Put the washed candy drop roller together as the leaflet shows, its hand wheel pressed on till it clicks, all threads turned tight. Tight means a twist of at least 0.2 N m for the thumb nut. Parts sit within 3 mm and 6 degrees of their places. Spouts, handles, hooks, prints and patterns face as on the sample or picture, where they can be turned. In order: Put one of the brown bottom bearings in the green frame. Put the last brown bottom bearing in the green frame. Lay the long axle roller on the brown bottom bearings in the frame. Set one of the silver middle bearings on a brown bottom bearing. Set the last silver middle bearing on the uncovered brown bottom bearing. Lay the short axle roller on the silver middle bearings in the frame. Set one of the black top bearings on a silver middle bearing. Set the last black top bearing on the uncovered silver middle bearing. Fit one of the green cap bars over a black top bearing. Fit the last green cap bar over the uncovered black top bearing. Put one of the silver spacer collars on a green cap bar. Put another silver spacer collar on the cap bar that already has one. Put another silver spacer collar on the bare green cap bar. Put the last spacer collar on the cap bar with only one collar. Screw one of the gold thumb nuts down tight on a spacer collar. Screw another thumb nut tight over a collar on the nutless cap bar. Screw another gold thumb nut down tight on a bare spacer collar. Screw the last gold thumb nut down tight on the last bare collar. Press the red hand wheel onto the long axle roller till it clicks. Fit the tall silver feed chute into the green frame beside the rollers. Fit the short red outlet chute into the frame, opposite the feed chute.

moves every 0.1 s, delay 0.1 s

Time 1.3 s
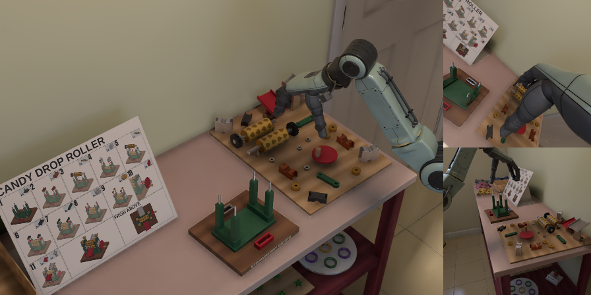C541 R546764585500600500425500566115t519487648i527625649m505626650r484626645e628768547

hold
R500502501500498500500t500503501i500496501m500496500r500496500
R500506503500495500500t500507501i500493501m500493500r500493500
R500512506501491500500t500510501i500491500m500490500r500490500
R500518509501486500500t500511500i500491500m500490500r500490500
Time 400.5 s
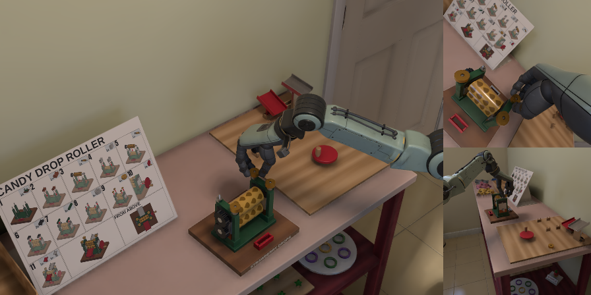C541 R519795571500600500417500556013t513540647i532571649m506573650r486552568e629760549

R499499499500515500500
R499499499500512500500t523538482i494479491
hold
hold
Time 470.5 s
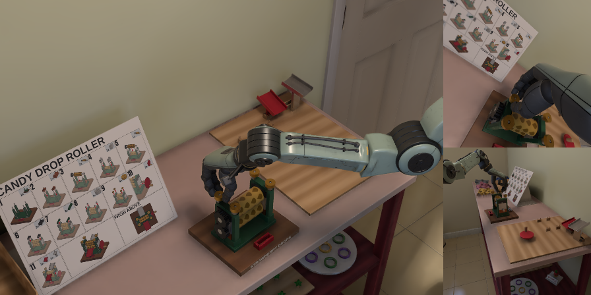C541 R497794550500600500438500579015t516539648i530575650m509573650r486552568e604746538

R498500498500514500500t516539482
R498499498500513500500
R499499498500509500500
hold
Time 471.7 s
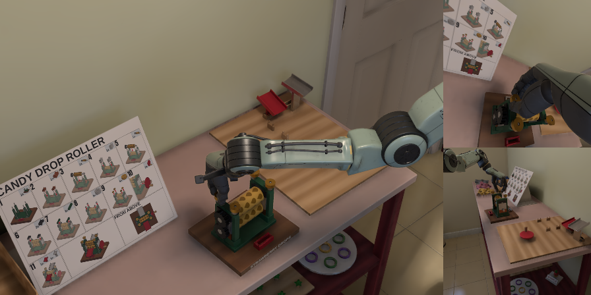C541 R496794550500600500472500596016t520539648i530574650m509575650r486552568e594736534

hold
Rt506521493i499489496m498489495
Rt501500500i500499500m500499500
Rt500499500i500501500m500501500
R500500499
Rt501500500i499501500
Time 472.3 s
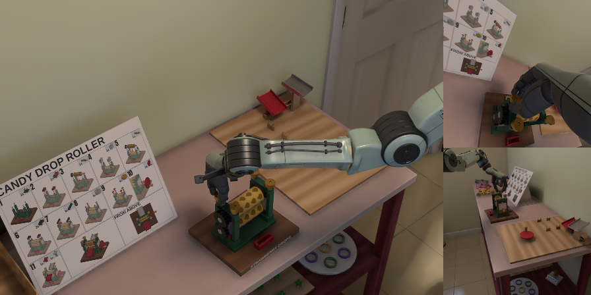C541 R496794549500600500473500596021t519537649i530576650m509577651r486552568e594736534

Rt501499500m500500499
Rt501495499i499504499m500503499r500500501
Ri500505499r500498505
Rt500497500i501505500m499502499r501497508
Ri501502501m499500500r501497508
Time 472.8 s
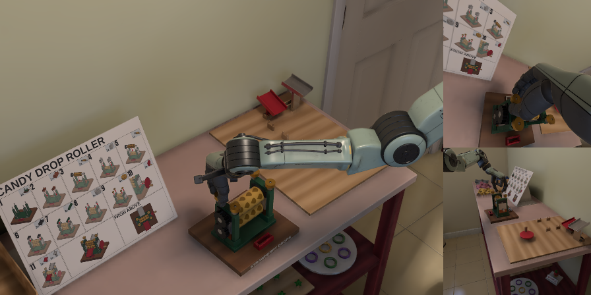C541 R496794549500600500473500596029t520532648i529581649m509580650r486550571e594736534

R500495501t500501501i501499501r500499506
R500488501i501497500m500499500r500500504
R503484503500497500500t500495500i500503500m500505500r500500502
R509483509500491499500t500491500i500508500m500509500
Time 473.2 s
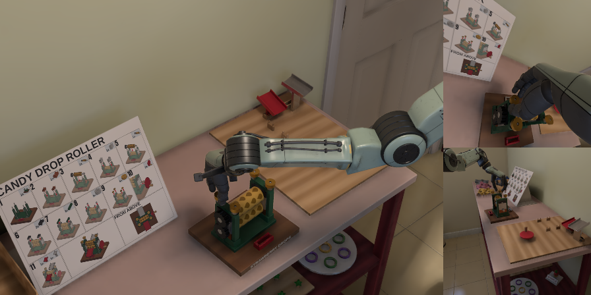C541 R496791549500600500472500596028t520533649i531581650m508580650r486549579e595737534

R515486515500484498500t500489500i500511500m500511500
R520494520501480498500t500489500i500511500m500511500
R523499523501477498500t500489500i500511500m500511500
R525500524501475498500t500488500i500511500m500511500
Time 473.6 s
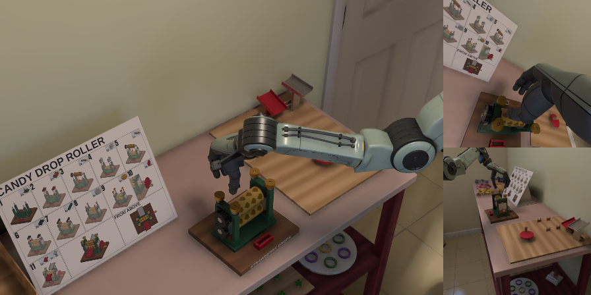C541 R503786556502600501449500586055t520520649i531594650m508593650r487549579e607748541

R525499525502474499500t500488500i500511500m500511500
R525498525502474499500m500508500r500500501
R526497524502475498500
R526497524502475498500
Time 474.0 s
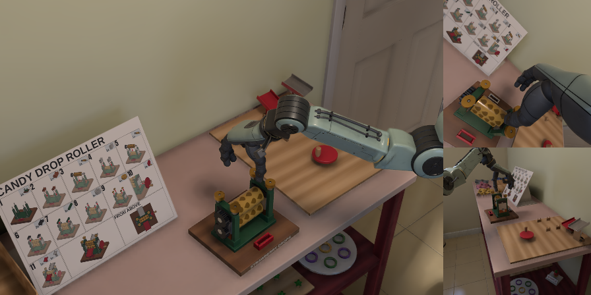C541 R514785568503600505419499559080t520507649i531606650m508606650r487548580e622757548

R525499525502474499500
R525503525502474499500
R525506525503475499500
R525508524503475499500
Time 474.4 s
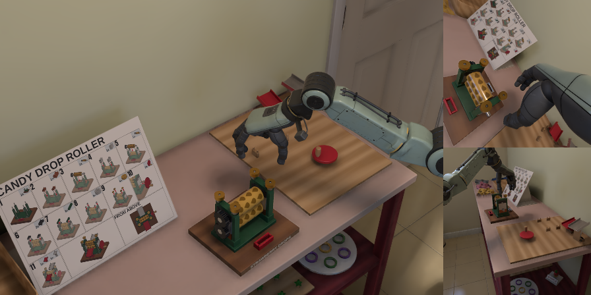C541 R526785579501600510403499522081t520506649i531606650m508607650r487549580e634762554

R526510524502474499500
R526513525502474500500
R526516525502475500500
R526519525503475500500
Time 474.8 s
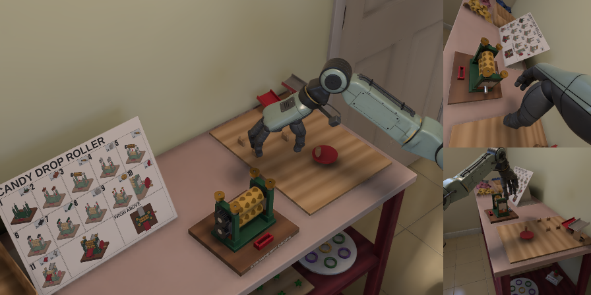C541 R537790590497599513402499483081t520506649i531606650m508607650r487549580e641764559

R525520524503474500500
R525520524502474500500
R526519525502474501500
R526518526502475501500
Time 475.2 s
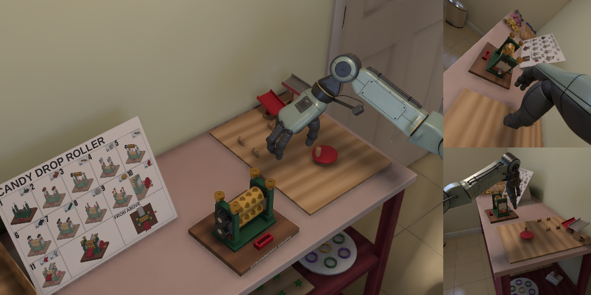C541 R548799601490598514416499445081t520506649i531606650m508607650r487549580e643763564

R526517526502475501500
R526517525502474501500
R525517525502474501500
R525517526502475501500
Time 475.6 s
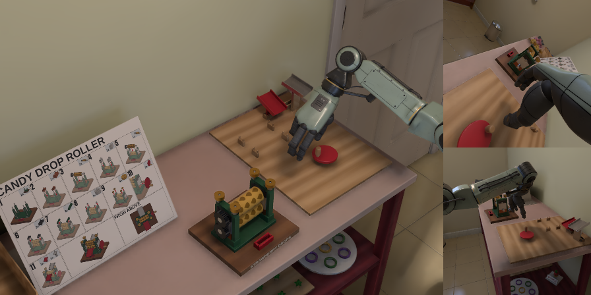C541 R559807612481598511444499417081t520506649i531606650m508607650r487549580e641760574

R525517525501475501500
R524517524501476501500
R521514521502480501500
R515510515501485500500
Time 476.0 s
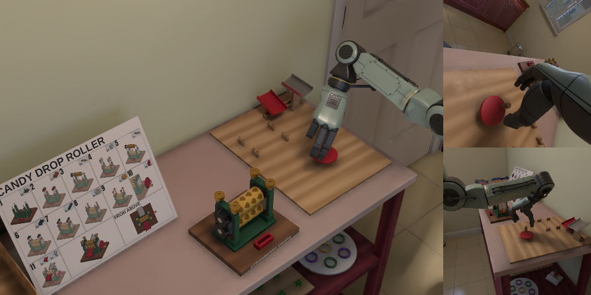C541 R570814623475597504479499402081t520506649i531606650m508607650r487549580e638755584

R508506509501491499500
R503503503501496499500
hold
hold
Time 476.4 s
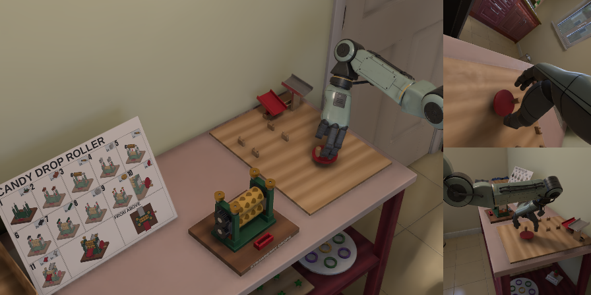C541 R573817626474597502491499400081t520506649i531606650m508607650r487549580e637754587

hold
hold
hold
hold
R500506501
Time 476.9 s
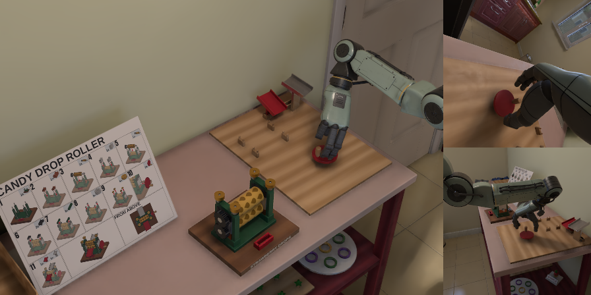C541 R573817626475597502490500400081t520506649i531606650m508607650r487549580e636754587

R500513502500501500500
R500516502
R499516501
R499514500501500501500
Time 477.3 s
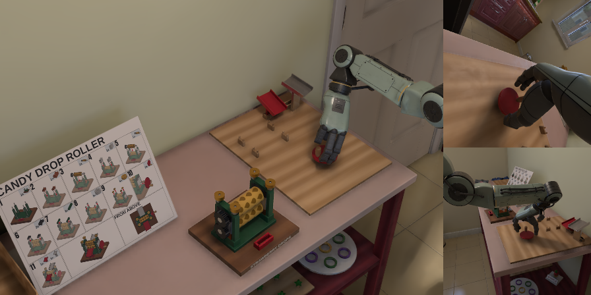C541 R573824627475597502490499401081t520506649i531606650m508607650r487549580e636753588

R500512500t500502500m500498500
R501507500t500505500i500496500m500495500
Rt500508500i500493500m500492500
Rt500510500i500490500m500490500
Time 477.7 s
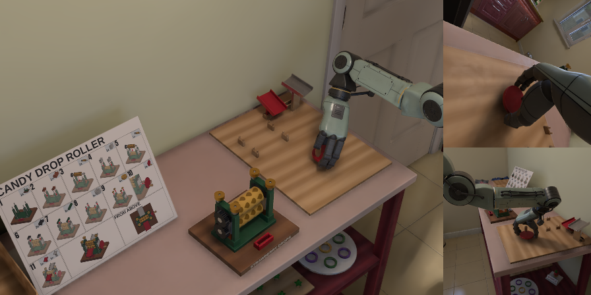C541 R573827627474596503490500401073t520510649i531603650m508602650r487549580e636753588

R500500500t500504500i500495500m499500500
Rt500514499i499496500m500495499r500500498
Rt502531496i499488499m500487497r500500496
Rt503543491i498481498m500480495
R500499500t503541491r500500496
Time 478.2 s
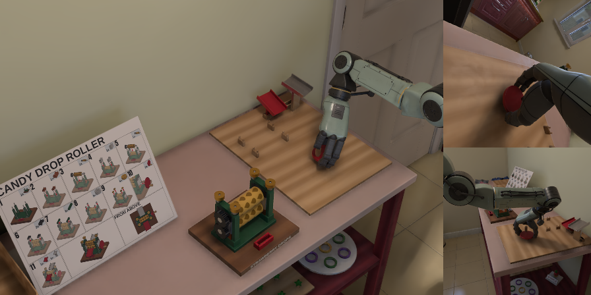C541 R573827627474596503490500401068t520514649i531601650m508600650r487549577e636753588

R500495500t503543490i498477497m499477495r500500497
R500490499500501499500t503542490r500500497
R498487498500504498500r500501497
R496487495501508496500
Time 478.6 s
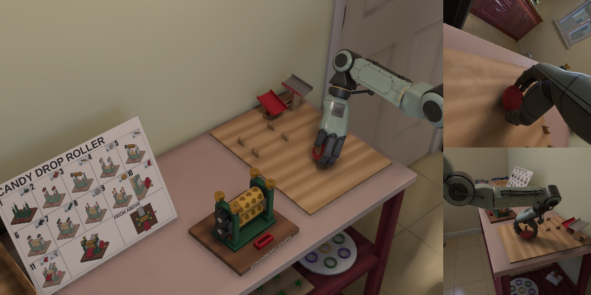C541 R573824627475597503488500401067t520514649i531601650m507600650r487549573e636754587

R494491492501513493500r500501497
R492496490501517490500
R490498490502519489500m500478495r500501497
R490499489501519490500
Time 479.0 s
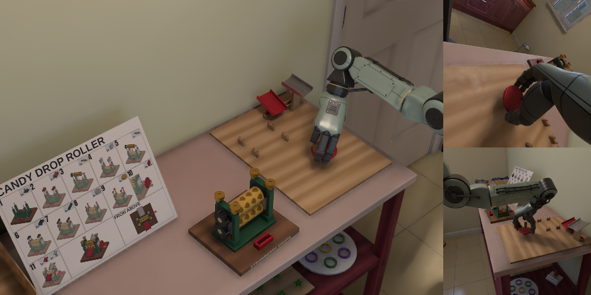C541 R570821623489599510467505406067t520514649i531601650m507600650r487550570e637756582

R490498490501519490500
R491498490500519490500r500501499
R491498490499520490500
R491498491498520489500
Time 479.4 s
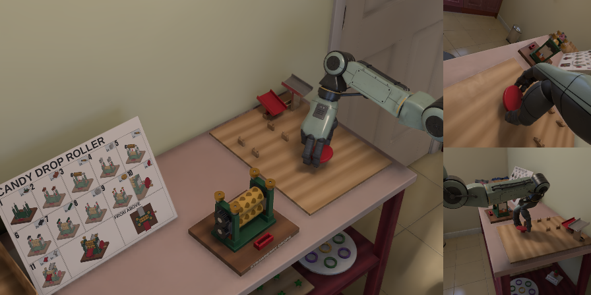C541 R567820619508599511442514420067t520514649i531601650m507600650r487551568e635757578

R490498492498519490500
R491498491497519490500
R491498492496519490500
R491497492496519491500
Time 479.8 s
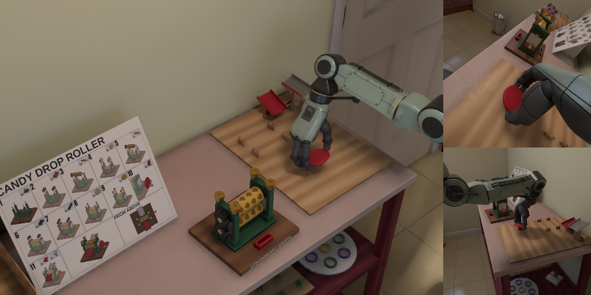C541 R564820614527596502424523439067t520514649i531601650m507600650r487552568e631755578

R491498492495520491500
R492498493494520491500
R492498493494519492500
R492499493493519493500
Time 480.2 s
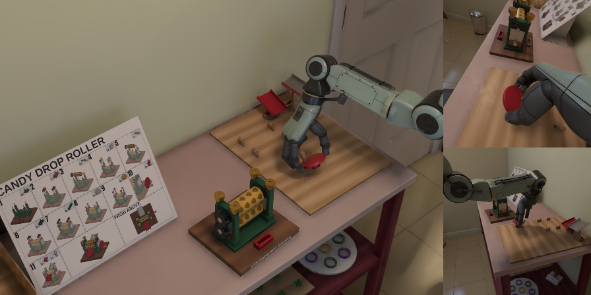C541 R560819610539590481412532465067t520514649i531601650m507600650r487552568e628753580

R493499493492519493500
R493498493492520494500
R493498493491520495500
R494499493490519495500
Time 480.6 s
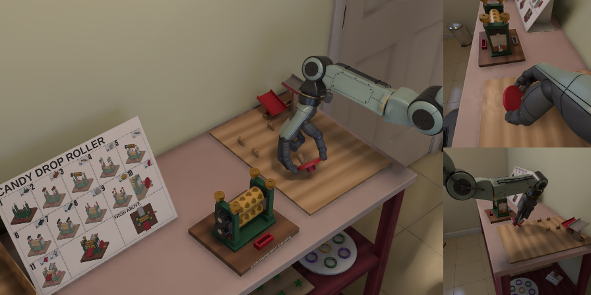C541 R557818606540583461408537486067t520514649i531601650m507600650r487552568e627752581

R494499494490519495500t502542490
R495499493490519496500
R495499493490519497500
R495499493490520498500
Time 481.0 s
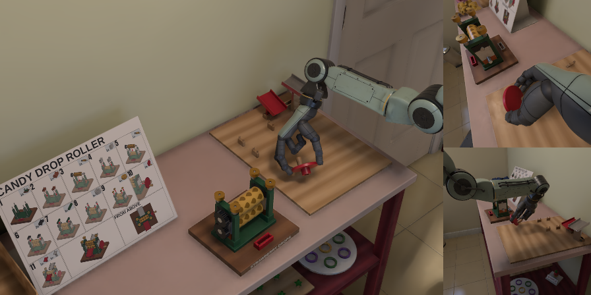C541 R554817602530572438410543507067t519514649i531601650m507600650r487552568e628753582

R496499492490520498500
R496499491489519499500
R496499492489519500500
R496500492489519500500
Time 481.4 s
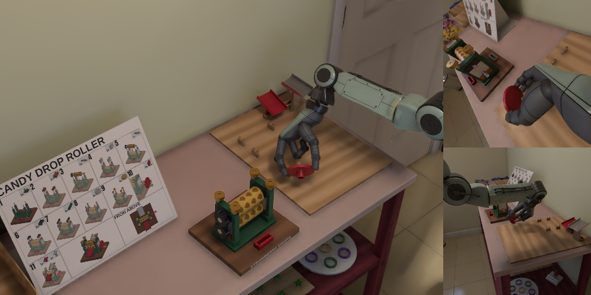C541 R551816598510560421416548526067t519514649i531601650m507600650r487552568e634757578

R496500491489519501500
R496500491490520502500
R497500490490520503500
R497500490489519504500
